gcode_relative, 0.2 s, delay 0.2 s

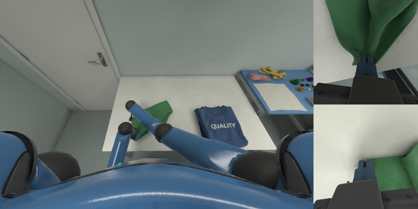R 557 183 819, 36 4 -93, 2 -100 -3, 4. L 307 161 862, 6 -3 -100, -42 -91 1, 2. Base. Head 0 57. Camera 98 -1 1632, 54 0 -84, 0 -100 0

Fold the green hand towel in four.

T1 G91 G1 X0.6 Y-3.6 Z8.5 A0.0 B-0.3 C-0.8 S0.0
T2 G91 G1 X3.2 Y2.5 Z6.4 A0.2 B-1.0 C0.7 S0.0
